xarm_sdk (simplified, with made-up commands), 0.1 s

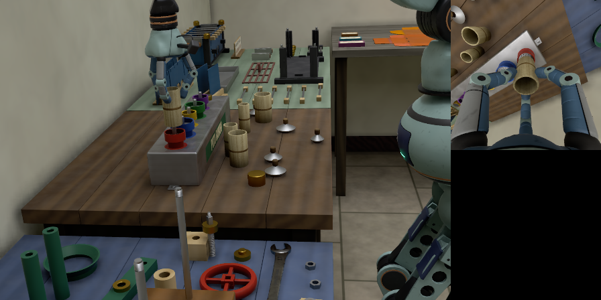R 604 185 1009, 0 0 -100, 90 43 0, 36, tips 0 -25 146, 22 13 146, -23 13 146. Base. Camera 252 1434 1352, 17 -92 -35, -98 -16 -6
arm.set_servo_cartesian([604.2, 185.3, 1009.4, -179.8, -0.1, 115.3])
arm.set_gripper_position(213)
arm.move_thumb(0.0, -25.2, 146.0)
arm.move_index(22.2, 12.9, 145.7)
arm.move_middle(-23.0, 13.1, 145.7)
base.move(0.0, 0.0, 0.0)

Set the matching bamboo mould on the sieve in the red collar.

arm.set_servo_cartesian([603.9, 185.9, 993.1, -179.8, -0.1, 115.3])
arm.set_gripper_position(125)
arm.move_thumb(0.0, -12.4, 140.9)
arm.move_index(6.6, 3.8, 137.9)
arm.move_middle(-7.3, 4.0, 138.8)
